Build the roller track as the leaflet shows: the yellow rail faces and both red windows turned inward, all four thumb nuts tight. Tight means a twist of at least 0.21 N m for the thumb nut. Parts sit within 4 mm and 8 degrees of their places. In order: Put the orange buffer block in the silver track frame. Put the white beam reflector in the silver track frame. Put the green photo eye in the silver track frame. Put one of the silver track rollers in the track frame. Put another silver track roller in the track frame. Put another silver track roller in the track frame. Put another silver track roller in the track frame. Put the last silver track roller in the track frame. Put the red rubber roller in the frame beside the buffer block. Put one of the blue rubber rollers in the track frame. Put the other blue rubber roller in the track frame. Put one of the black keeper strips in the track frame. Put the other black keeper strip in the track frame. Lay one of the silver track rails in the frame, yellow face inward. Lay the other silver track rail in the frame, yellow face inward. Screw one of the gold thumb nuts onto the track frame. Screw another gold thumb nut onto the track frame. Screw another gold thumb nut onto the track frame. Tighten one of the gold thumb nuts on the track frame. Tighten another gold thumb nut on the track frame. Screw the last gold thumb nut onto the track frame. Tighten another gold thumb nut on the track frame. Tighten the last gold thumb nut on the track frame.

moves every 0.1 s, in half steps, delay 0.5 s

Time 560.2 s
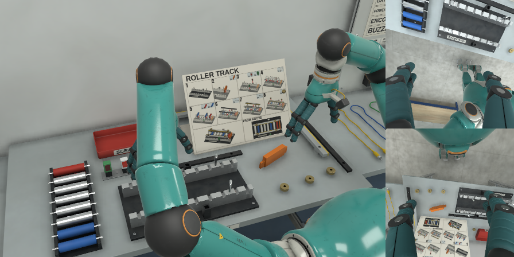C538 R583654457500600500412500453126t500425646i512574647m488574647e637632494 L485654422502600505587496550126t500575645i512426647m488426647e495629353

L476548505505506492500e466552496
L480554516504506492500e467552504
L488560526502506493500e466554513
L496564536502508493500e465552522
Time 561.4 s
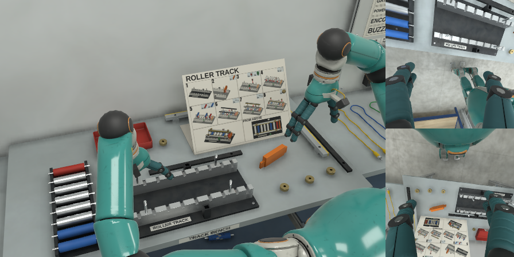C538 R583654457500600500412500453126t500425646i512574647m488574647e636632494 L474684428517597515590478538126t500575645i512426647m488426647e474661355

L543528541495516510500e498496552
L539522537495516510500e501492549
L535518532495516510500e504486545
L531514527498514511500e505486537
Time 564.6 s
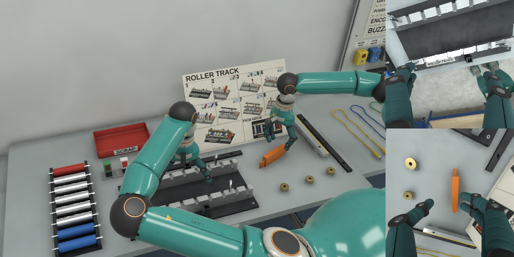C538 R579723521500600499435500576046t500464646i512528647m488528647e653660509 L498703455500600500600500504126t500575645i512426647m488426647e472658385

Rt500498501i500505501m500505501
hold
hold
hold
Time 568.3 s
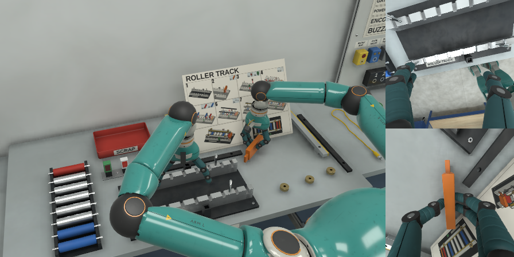C538 R561731530500600500415500552012t500485644i512514646m488514646e633667508 L498703454500600500600500504126t500575645i512426647m488426647e472658385

R456482405500444500500e454486479
R461490414500452500500e458490479
R472502438500470500500e467498485
R485512465497488499500e482504492
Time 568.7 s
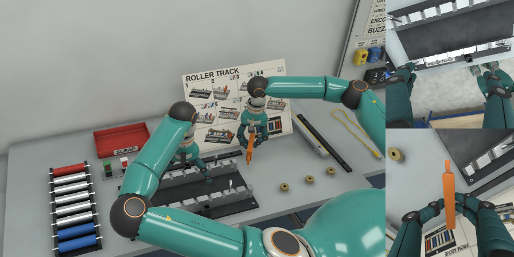C538 R554721515500600500401500516011t500485644i512514646m488514646e629662506 L498703454500600500600500504126t500575645i512426647m488426647e472658385

R493510488e490506497
R499502496
hold
hold
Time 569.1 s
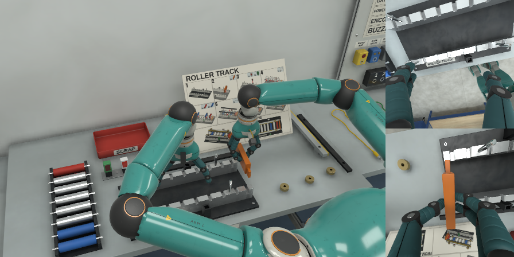C538 R544717493500600500404500471012t500485644i512514646m488514646e618659501 L498703454500600500600500504126t500575645i512426647m488426647e472658385

hold
hold
R501502502
R501508502501500502500
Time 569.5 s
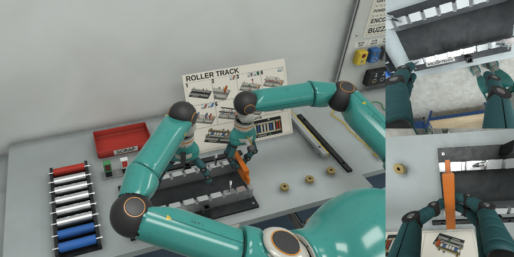C538 R543719490500600499405500469012t500485644i512514646m488514646e617660501 L498703454500600500600500503126t500575645i512426647m488426647e472658386

R501510502
R501510502
R501510502
R501510502
R503510501
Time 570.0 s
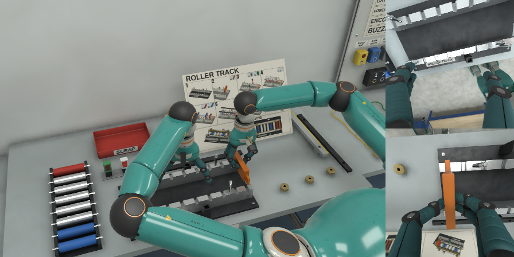C538 R543719490500600499405500469012t500485644i512514646m488514646e617660501 L498703454500600500600500504126t500575645i512426647m488426647e472658385

R502512499
R500512500
R500510500
R500510500
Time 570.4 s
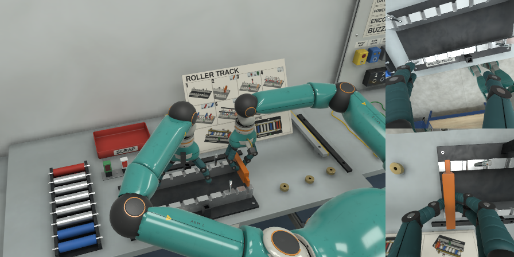C538 R543721490499600499405499469012t500485644i512514646m488514646e618661502 L498703454500600500600500504126t500575645i512426647m488426647e472658385

R500510500
R500514500500498500500
R501512502
R500510500500500500500
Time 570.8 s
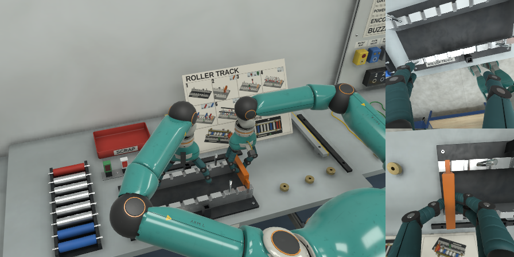C538 R543724490500600499405499469012t500485644i512514646m488514646e618663502 L498703454500600500600500504126t500575645i512426647m488426647e472658385

R502510499
R502510499
hold
hold
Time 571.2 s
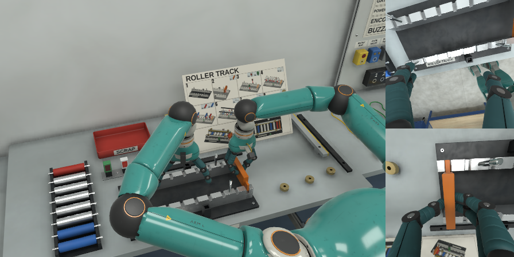C538 R543726491499600499405499468012t500485644i512514646m488514646e618664502 L498703454500600500600500504126t500575645i512426647m488426647e472658385

hold
R500500500t500512495i500490496m500490496
R500502500t500501500i500499500m500499500
Rt500499500i500501500m500501500
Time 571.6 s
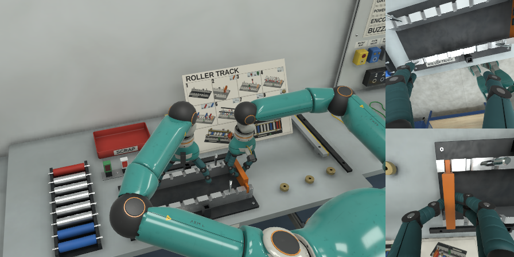C538 R543728490499600499405499468012t500485644i512514646m488514646e618665503 L498703454500600500600500504126t500575645i512426647m488426647e472658385

Rt500498500i500502500m500502500
Rt500497500i500503500m500503500
Rt500492500i500509500m500509500
Rt500491500i500509500m500509500
Rt500494500
hold
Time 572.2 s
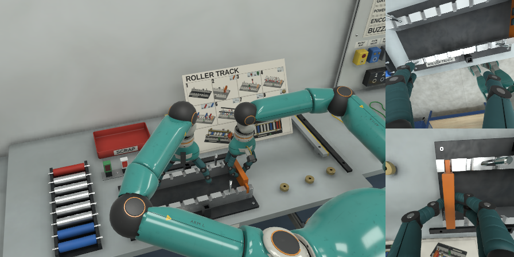C538 R543729490499600499405499468016t500483645i512516646m488516646e618665503 L498703454500600500600500504126t500575645i512426647m488426647e472658385

R500494500
R500476500
R504458494
R517444472e514462497
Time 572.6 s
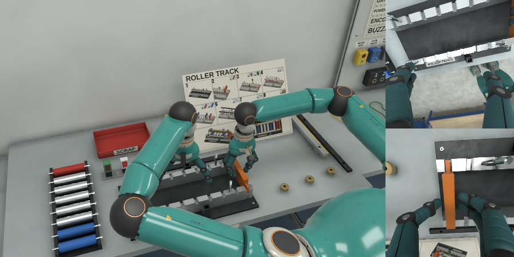C538 R543729490499600499405499468033t500474645i512525646m488525646e618665503 L498703454500600500600500504126t500575645i512426647m488426647e472658385

R530438448e520454497
R540438425e522454496
R548442412e521458494
R550448406e518456491
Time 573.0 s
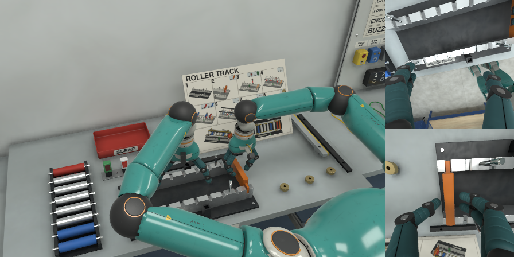C538 R544724490499600500405499468035t500474645i512526646m488526646e618663502 L498703454500600500600500504126t500575645i512426647m488426647e472658385

R547458414
R535466434
R525482459
R510490481
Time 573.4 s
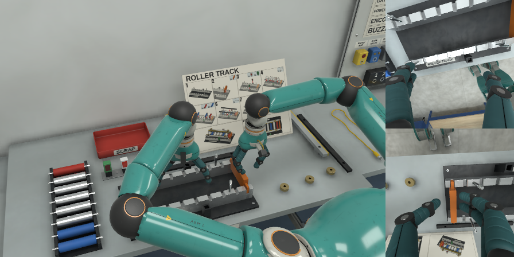C538 R550712478499600500405499468035t500474645i512526646m488526646e621656502 L498703454500600500600500504126t500575645i512426647m488426647e472658385

hold
hold
L500500500
hold
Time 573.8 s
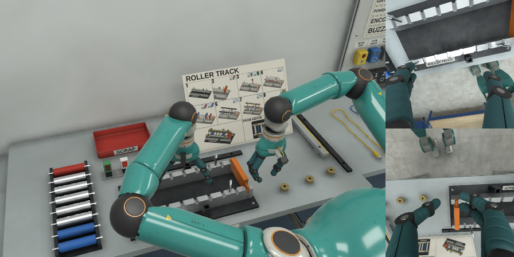C538 R560703461499600500405499468035t500474645i512526646m488526646e624647499 L498703454500600500600500504126t500575645i512426647m488426647e472658385

B501504498
B502509495
B504515492
B505520489
B507525487
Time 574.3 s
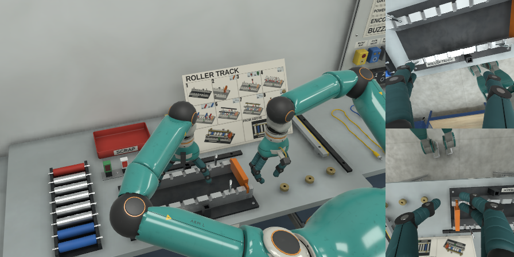C538 R560703460499600499405499468035t500474645i512526646m488526646e624647499 L498703454500600500600500504126t500575645i512426647m488426647e472658385

B508529485
B509532483
B509534481
B509536481
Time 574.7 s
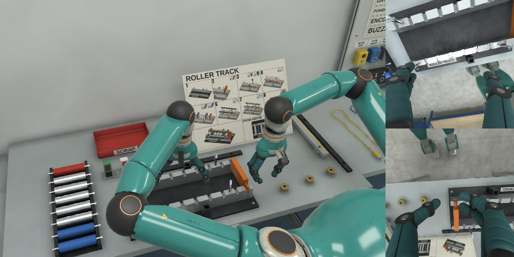C538 R557703460499600499405499470035t500474645i512526646m488526646e621647498 L495703455500600500600500502126t500575645i512426647m488426647e467658387

B509536481
R500500500 B510535481
B510534482
B509532483
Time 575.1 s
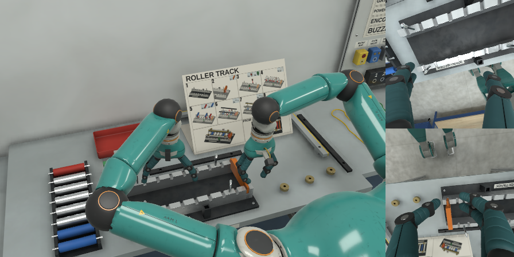C538 R547703459499600499403499475035t500474645i512526646m488526646e613647494 L485703458500600500600500497126t500575645i512426647m488426647e453658391

B507529485
B506524487
B505520489
B504515492
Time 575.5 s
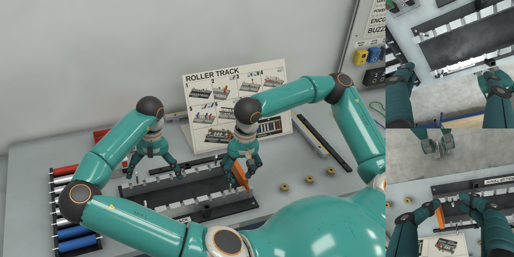C538 R536703459499600499402499480035t500474645i512526646m488526646e604647490 L474703461500600500600500491126t500575645i512426647m488426647e438658397

B502509495
hold
hold
hold
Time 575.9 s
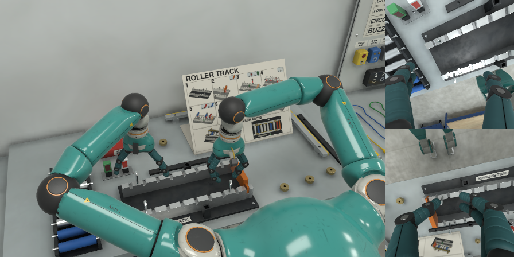C538 R527703459499600499401499484035t500474645i512526646m488526646e597647487 L465703464500600500599500487126t500575645i512426647m488426647e428658401

hold
hold
hold
hold
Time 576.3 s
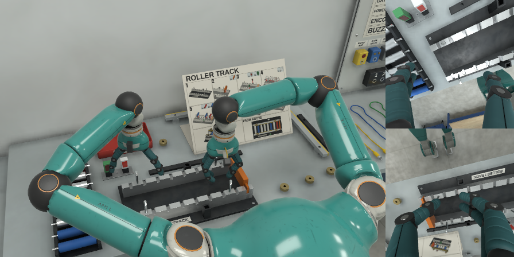C538 R525703460499600499401499486035t500474645i512526646m488526646e595647487 L463703465500600500599500486126t500575645i512426647m488426647e426658402

L493508520500490500500t500496500i500504500m500504500
L482516539500474500500t500488500i500512500m500512500
L478520549500450500500t500488500i500512500m500512500
L477520552500430500500t500490500i500511500m500511500
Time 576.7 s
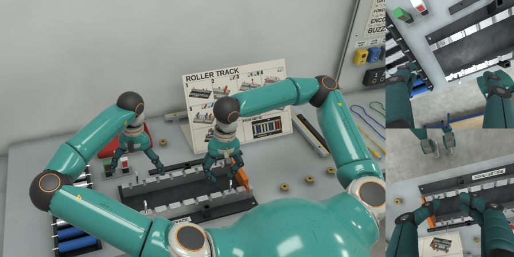C538 R525703460499600499401499486035t500474645i512526646m488526646e596647487 L463703465500600500599500486126t500575645i512426647m488426647e426658402

L477520552500418500500t500493500i500511500m500511500
L477520552503414501500t500495500i500511500m500511500
L477520552503414501500t500495500i500511500m500511500e516500530
L478522549502414499500t500494500i500511500m500511500
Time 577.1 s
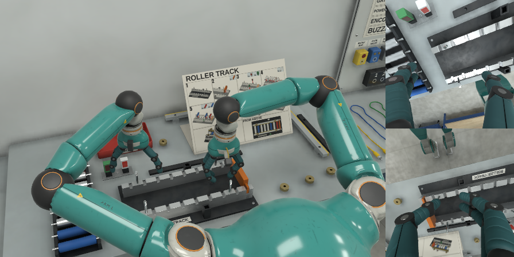C538 R525703460499600499401499486035t500474645i512526646m488526646e596647487 L461705469500600500600500495121t500570646i512432647m488432647e426659405

L478520549502414499500t500492500i500511500m500511500
L478522549501414502500t500491500i500511500m500511500
L478520549501414502500t500491500i500512500m500512500
L480522548501416502500t500491500i500512500m500512500
